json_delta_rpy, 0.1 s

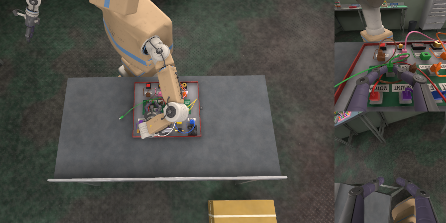R 465 -350 284, 59 2 -80, -53 -74 -41, 27, tips 0 -22 146, 0 22 146. L 148 330 51, -56 -67 -49, -77 64 1, 8, tips 0 12 146, 0 -12 146. Base. Camera 438 808 1437, -22 -26 -94, -76 65 0

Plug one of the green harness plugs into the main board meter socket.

{"right": {"grip": 0.22}, "left": {"position": {"x": -0.5, "y": -0.1, "z": -2.3}, "grip": 0.00, "thumb": {"thumb_x": 0.0, "thumb_y": -2.2, "thumb_z": -1.6}, "index": {"index_x": 0.0, "index_y": 3.5, "index_z": -3.0}}}
